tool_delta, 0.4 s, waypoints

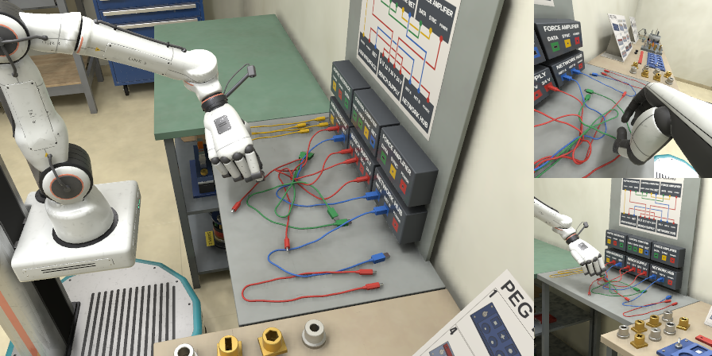R -37 699 901, 39 92 5, 15 -1 -99, 2, tips 24 49 155, 25 84 157, 9 61 105, -14 57 94, -30 55 85. Base. Camera 775, -2 62 78, 100 3 0

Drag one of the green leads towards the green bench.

R477486526505500491500t500500500i500499500m500500501r499500500l501500500 B500500500
